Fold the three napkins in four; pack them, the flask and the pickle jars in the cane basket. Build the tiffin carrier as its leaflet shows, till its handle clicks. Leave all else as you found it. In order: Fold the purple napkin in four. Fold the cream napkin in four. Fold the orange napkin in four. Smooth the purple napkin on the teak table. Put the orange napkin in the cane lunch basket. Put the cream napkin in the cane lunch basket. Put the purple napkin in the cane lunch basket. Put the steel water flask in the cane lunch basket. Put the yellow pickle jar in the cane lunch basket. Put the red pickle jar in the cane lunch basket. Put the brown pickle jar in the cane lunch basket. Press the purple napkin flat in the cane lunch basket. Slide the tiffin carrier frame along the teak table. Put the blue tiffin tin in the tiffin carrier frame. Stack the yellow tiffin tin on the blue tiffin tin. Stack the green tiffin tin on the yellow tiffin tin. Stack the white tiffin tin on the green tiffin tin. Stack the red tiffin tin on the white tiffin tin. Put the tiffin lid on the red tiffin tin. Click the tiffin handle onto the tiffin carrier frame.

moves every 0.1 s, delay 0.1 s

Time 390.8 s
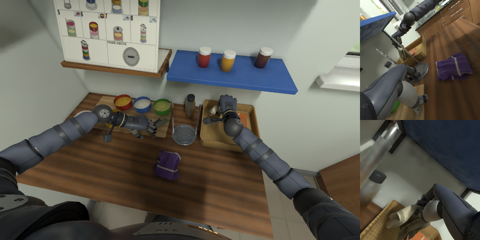C552 R554631380506577564507436577000t515536625i520550625m504551626r487548622l472549609e594613263 L461644338518598503403518485040t515480625i521425625m504425625r487425622l472423609e381589274 E508552

R503509525
R503509524
R503509522
R503507520
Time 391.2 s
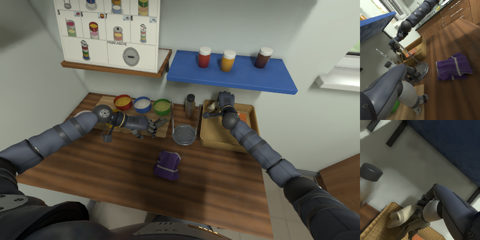C552 R556635390506577564507436577000t515536625i520550625m504551626r487548622l472549609e590611270 L461644338518598503403518485040t515480625i521425625m504425625r487425622l472423609e381589274 E508552

R502505512
hold
hold
hold
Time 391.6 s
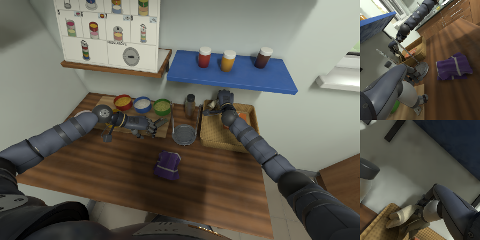C552 R556637394506577564507436577000t515536625i520550625m504551626r487548622l472549609e587611272 L461644338518598503403518485040t515480625i521425625m504425625r487425622l472423609e381589274 E508552

hold
hold
hold
hold
